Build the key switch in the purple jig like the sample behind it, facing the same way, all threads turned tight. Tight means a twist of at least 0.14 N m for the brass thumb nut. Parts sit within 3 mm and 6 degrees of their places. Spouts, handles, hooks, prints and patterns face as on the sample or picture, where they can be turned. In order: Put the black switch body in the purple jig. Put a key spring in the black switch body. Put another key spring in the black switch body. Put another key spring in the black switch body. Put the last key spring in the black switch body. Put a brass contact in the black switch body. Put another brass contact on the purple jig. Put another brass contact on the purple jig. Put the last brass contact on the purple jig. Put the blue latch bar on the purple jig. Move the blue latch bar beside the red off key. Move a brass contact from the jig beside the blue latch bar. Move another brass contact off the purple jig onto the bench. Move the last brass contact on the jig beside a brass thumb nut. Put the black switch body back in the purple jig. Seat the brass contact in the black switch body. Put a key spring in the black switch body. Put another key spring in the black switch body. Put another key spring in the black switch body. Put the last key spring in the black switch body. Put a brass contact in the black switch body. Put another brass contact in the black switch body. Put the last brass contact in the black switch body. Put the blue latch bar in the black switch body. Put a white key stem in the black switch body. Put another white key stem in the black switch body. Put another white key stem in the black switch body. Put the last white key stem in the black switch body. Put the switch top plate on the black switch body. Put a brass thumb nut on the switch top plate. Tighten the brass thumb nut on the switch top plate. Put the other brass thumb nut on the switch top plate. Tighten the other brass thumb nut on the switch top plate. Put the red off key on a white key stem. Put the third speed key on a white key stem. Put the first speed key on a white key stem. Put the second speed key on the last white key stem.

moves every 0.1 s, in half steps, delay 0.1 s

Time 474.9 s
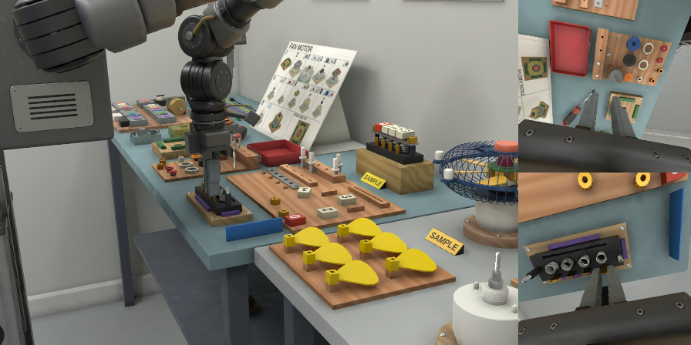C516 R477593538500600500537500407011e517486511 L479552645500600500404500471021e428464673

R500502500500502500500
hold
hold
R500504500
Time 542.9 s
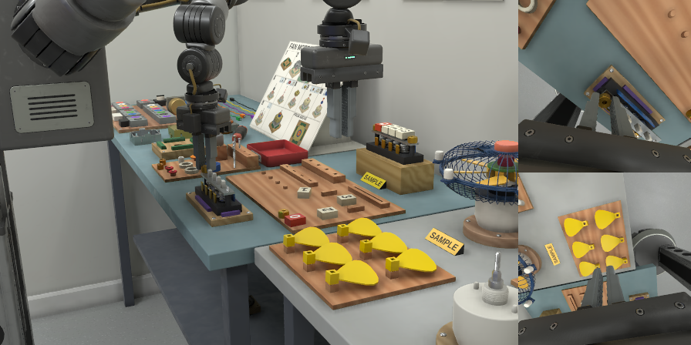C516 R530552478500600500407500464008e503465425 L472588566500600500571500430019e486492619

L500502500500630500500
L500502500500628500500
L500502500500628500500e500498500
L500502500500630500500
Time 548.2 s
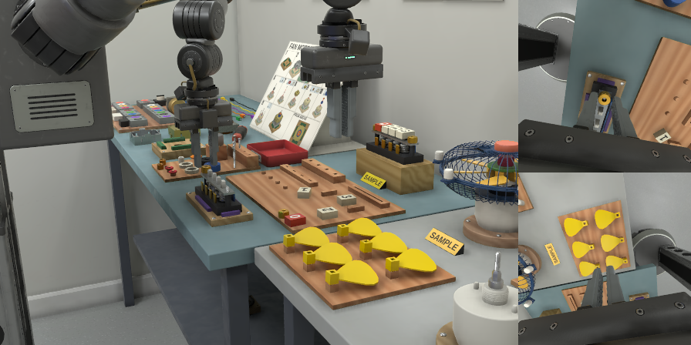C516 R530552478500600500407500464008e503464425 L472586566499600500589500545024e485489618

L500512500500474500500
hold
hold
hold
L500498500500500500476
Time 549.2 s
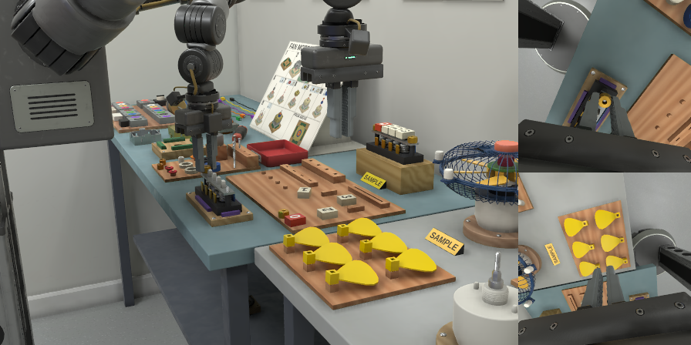C516 R530552478500600500407500464008e503464425 L472588566499600500580501560019e486491618

L499500502500508500500
L499500502500550500500
L500502500498596499500
L500502500498622499500
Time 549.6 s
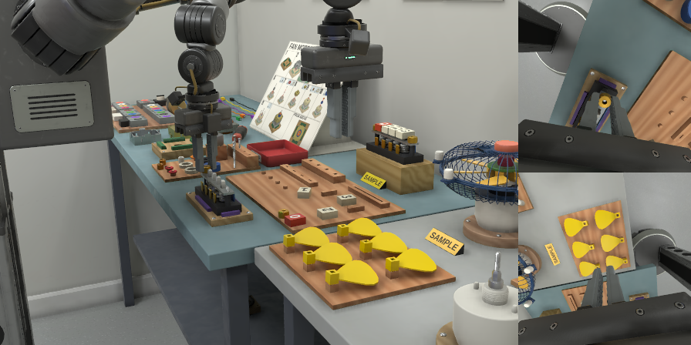C516 R530552478500600500407500464008e503464425 L472588566499600500587501550019e486491618

L500502500498628499500e499496497
L500502500500630500500
L500502500500630500500
L500502500500630500500
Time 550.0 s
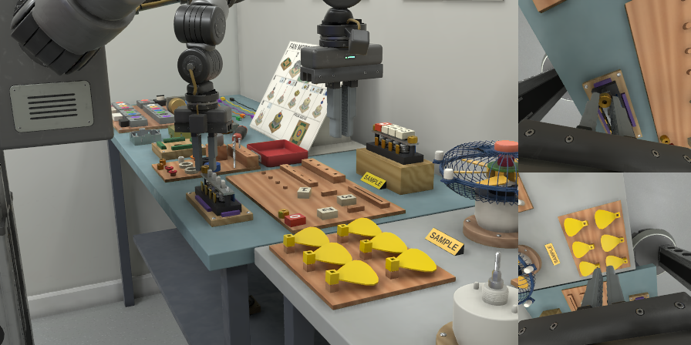C516 R530552478500600500407500464008e503464425 L471588566499600500594500467019e486491618

L500502500500630500500
L500502500500628500500e501498498
L500502500500628500500
L500502500499630502500
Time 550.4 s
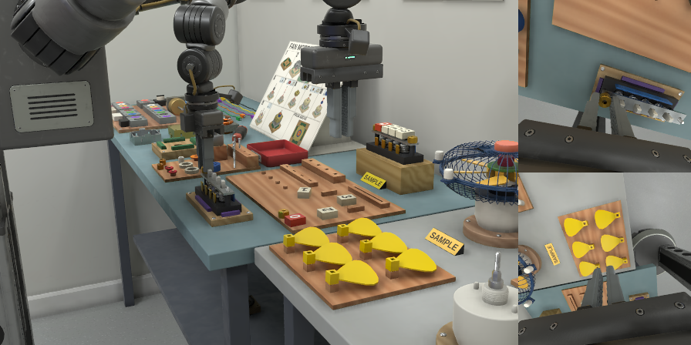C516 R530552478500600500407500464008e503464425 L471588566500600500533500406019e486491618

L500502500499630502500e500500500
L500502500499630502500
L500502500498630499500
L500502500497630501500
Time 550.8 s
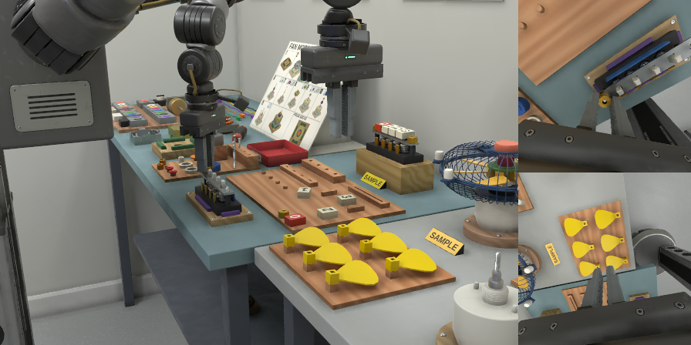C516 R530552478500600500407500464008e503464425 L471588566499600501447500415019e486491618

L500502500497628501500e498498503
L500502500499628502500
L500502500500630500500
L500502500500630500500
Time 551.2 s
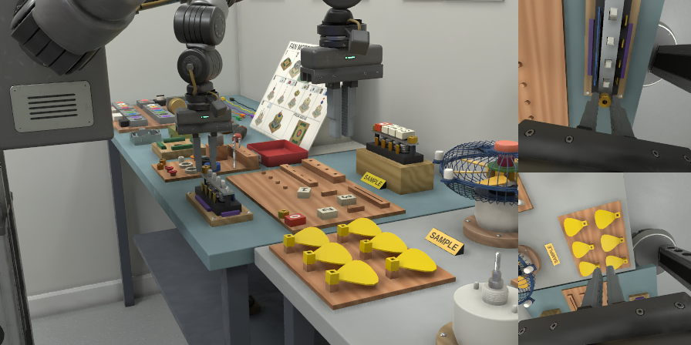C516 R530552478500600500407500464008e503464425 L472588566500600500401500488019e485490618

L500502500499630502500
L500502500499630502500e500498500
L500502500499630502500
L500502500500630500500
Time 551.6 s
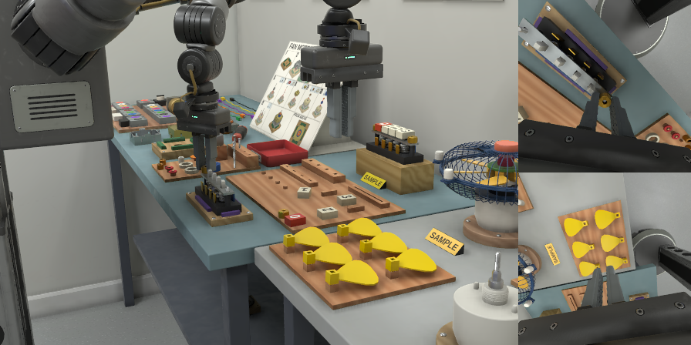C516 R530552478500600500407500464008e503464425 L472588566500600500429500570019e486491618

L500502500500620500500
L500502500500580500500
L500502500500534500500
hold
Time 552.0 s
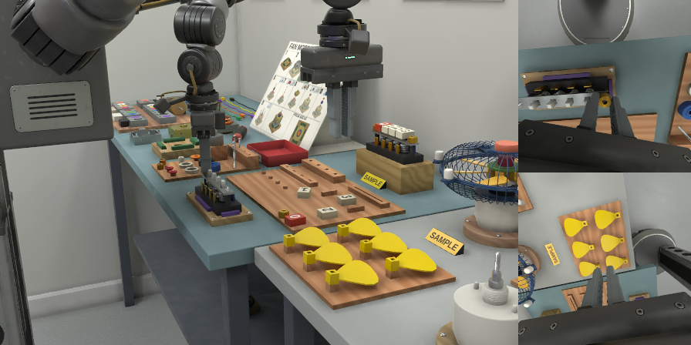C516 R530552478500600500407500464008e503464425 L472588566500600500498500600019e486491618

hold
L500502500500500500510
L500502500500500500505
hold
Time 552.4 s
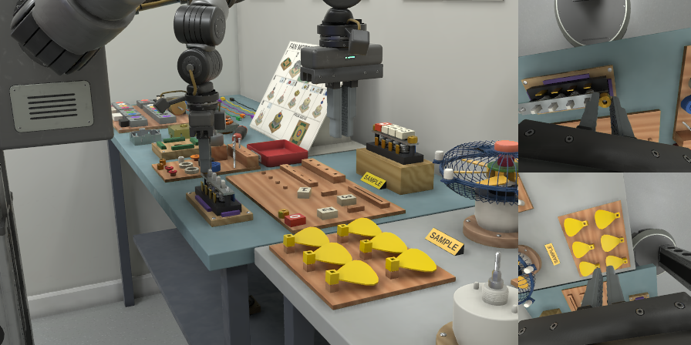C516 R530552478500600500407500464008e503464425 L472588566500600500502500600019e486491618

L498500499
hold
hold
L500498500500496500500
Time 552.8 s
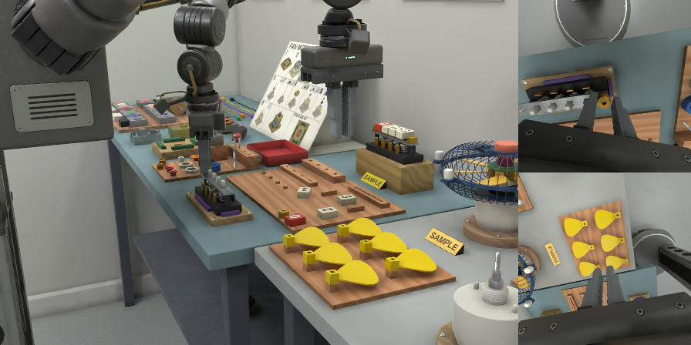C516 R530552478500600500407500464008e503464425 L471589566500600500502500600024e486491618

L500488500500476500500
L500478500500452500500e495474501
L499482502500420500500e495478501
L499492502500398500500e496490502
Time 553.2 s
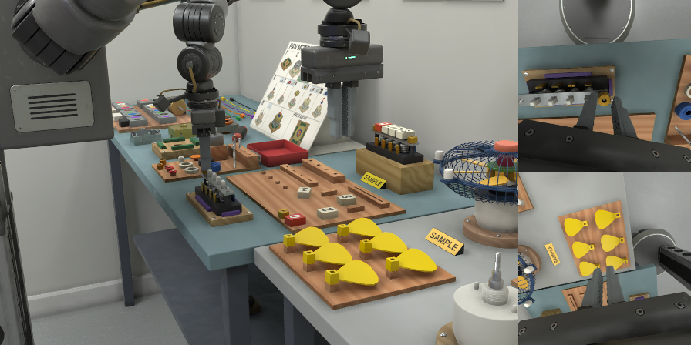C516 R531552478500600500407500464008e503464425 L472587566500600500486500599024e485489618

L500498500500384500500e499500502
L500500500500380500500
L500500500500382500500
L500500500500380500500e500500500
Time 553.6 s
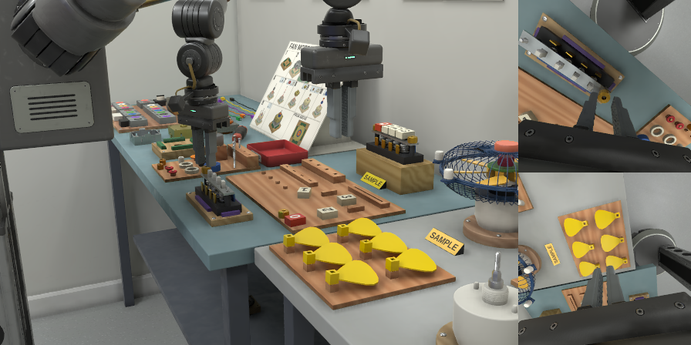C516 R530552478500600500407500464008e503464425 L472585566500600500422500563024e485488618

L500500500500380500500
L500500500500382500500
L500500500500380500500e498496499
L500500500501380498500
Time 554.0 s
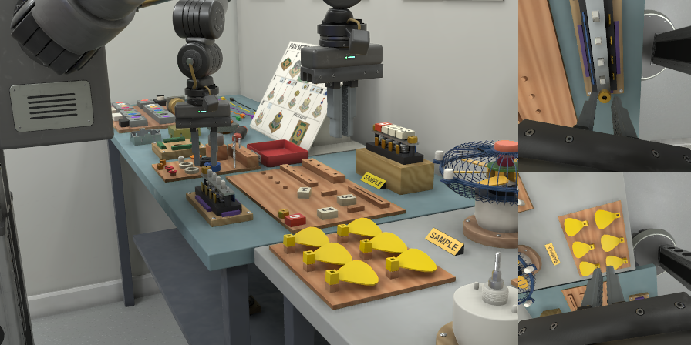C516 R530552478500600500407500464008e503464425 L471586566499600500401499486024e485488619

L500500500503382499500
L498500499502382501500
L500500500500382500500
L499500502500382500500e499498502
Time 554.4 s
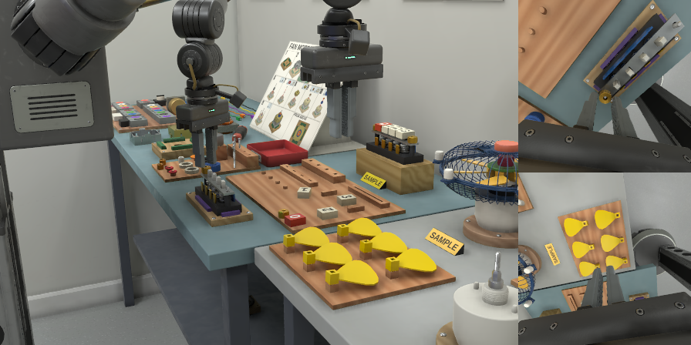C516 R530552478500600500407500464008e503464425 L472586566499600500444500417024e485488618

L499500502500380500500
L500500500500382500500
L500500500501380498500
L500500500501382498500e500496496
